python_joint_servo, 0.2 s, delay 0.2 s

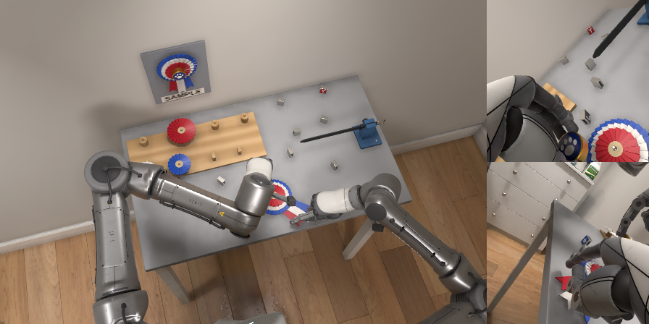R joints 37 62 -32 122 108 -64 -43, 501 -168 13, -2 24 -97, -9 97 25, 0, tips 27 86 102, 31 118 131, 6 44 71, -10 40 63. L joints 85 39 -76 129 54 -97 107, 554 -11 106, 0 0 -100, -100 -1 0, 31, tips 14 -26 134, 25 -72 135, 7 -73 135, -11 -45 62. Torso joints 580. Base. Camera 55 -12 1328, 42 5 -91, 9 -100 -1
right.servo_j([0.640, 1.086, -0.564, 2.138, 1.892, -1.121, -0.745])
right.gripper.move(0.000)
right.move_thumb(0.027, 0.086, 0.102)
right.move_index(0.031, 0.118, 0.131)
right.move_middle(0.006, 0.044, 0.071)
right.move_ring(-0.010, 0.040, 0.063)
left.servo_j([1.489, 0.681, -1.326, 2.256, 0.941, -1.690, 1.862])
left.gripper.move(0.031)
left.move_thumb(0.014, -0.026, 0.134)
left.move_index(0.025, -0.072, 0.135)
left.move_middle(0.007, -0.073, 0.135)
left.move_ring(-0.011, -0.045, 0.062)
torso.move(0.580)
base.move(0.000, 0.000, 0.000)

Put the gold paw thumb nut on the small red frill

right.servo_j([0.640, 1.086, -0.565, 2.140, 1.889, -1.119, -0.742])
right.move_thumb(0.027, 0.086, 0.103)
right.move_index(0.031, 0.119, 0.132)
right.move_middle(0.006, 0.043, 0.069)
right.move_ring(-0.010, 0.040, 0.064)
left.servo_j([1.501, 0.553, -1.356, 2.160, 0.927, -1.750, 1.952])
left.gripper.move(0.016)
left.move_thumb(0.015, -0.033, 0.133)
left.move_index(0.026, -0.070, 0.135)
left.move_middle(0.007, -0.070, 0.134)
